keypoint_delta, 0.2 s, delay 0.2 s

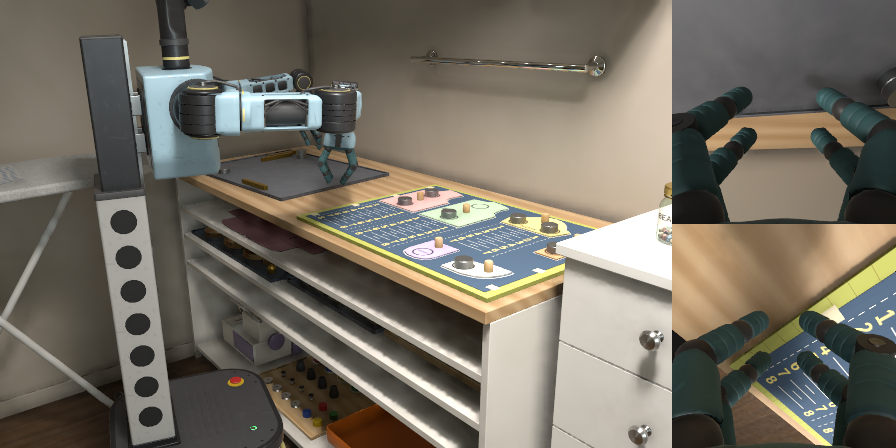R -13 419 1709, -12 99 1, 99 12 -10, 22, tips 19 -19 131, 19 19 131, -19 19 131, -19 -19 131. L -78 418 2221, 20 96 21, -59 -6 81, 47, tips 19 32 131, 19 -31 131, -19 -31 131, -19 31 131. Base. Camera 506, -1 31 95, 100 4 0

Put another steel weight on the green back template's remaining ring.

R504499500497501500506501499t500500500i500500500m500500500r500499500 L429505581515482530541477540t500500500i500500500m500500500r500500500 B500500500
